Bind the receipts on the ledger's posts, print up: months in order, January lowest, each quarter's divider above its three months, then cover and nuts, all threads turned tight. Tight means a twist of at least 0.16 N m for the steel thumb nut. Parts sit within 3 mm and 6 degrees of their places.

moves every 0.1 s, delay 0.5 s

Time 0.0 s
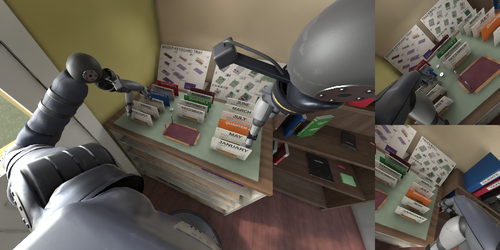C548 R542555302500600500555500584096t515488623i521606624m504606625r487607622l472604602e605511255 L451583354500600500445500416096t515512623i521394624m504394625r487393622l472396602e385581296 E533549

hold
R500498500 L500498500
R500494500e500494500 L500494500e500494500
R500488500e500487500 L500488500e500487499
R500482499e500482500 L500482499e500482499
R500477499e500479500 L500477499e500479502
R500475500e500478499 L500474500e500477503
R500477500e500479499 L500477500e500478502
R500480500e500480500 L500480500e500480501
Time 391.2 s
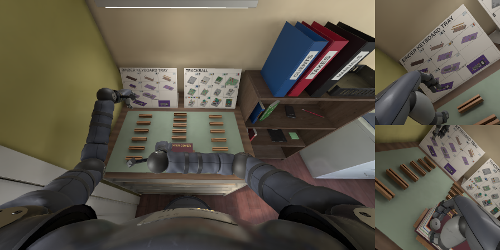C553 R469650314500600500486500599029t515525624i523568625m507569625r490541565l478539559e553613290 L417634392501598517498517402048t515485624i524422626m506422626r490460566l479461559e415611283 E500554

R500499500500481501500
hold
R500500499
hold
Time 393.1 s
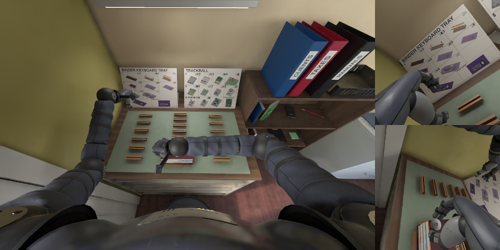C553 R469651314500600500416500555024t515527624i523566625m507566625r490540566l479539559e571600302 L417634392501598517498517402048t515485624i524422626m506422626r490460566l479461559e415611283 E500554

Rt502526491i498489496m499487495r500500497
Rr500500497l501500497
R500499500500501499500r500500497
R500499500500508499500t503523492i498489497r500500497l501501498
R500500500500516500500m500488495r500500497l500500498
R500500500500519500500t504526490i498488496m500486495r500500497l500500498e491511491
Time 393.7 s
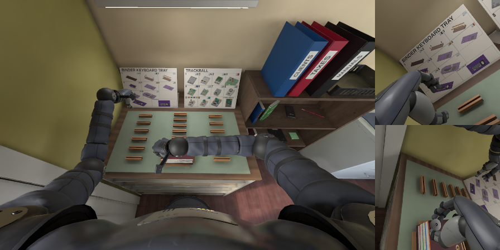C553 R469651314500600500416500555018t515530624i524562625m506563625r490540565l479540558e571600302 L417634392501598517498517402048t515485624i524422626m506422626r490460566l479461559e415611283 E500554

R501500501500519500500t507530487i498486494m499484493l500500498
R501500501500517500500t509533486i497484494m499482492r500501497l500501498
R501500501500515500500i497485494l500501498
R501500501500512500500t511533486
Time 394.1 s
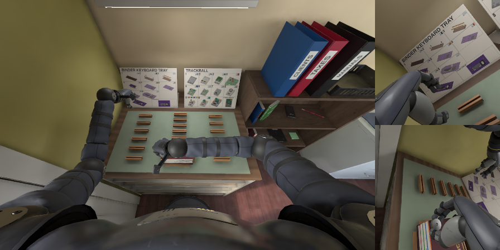C553 R469651314500600500421501562017t514531624i523562625m506563625r490540561l479540555e570601301 L417634392501598517498517402048t515485624i524422626m506422626r490460566l479461559e415611283 E500554

R501500500500509499500t512533485r500501499l500501499
R501500500501505499500
Rt514533485m498482491r500501499l500501499
R501500500500501500500
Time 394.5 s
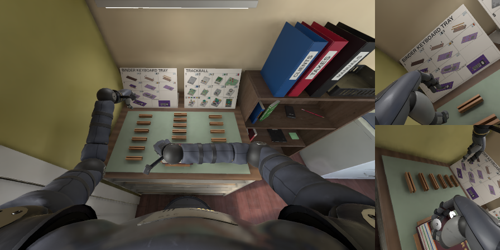C553 R469651314500600499440500580016t510531623i524561625m506563625r490540558l479541553e566606297 L417634392501598517498517402048t515485624i524422626m506422626r490460566l479461559e415611283 E500554

Rt515533485i497485494r499501499
Rt512525491i498488496m498486494
Rt504509498i499496499m499495498r500501500
Rt500499500i500501500m500501500r501499500
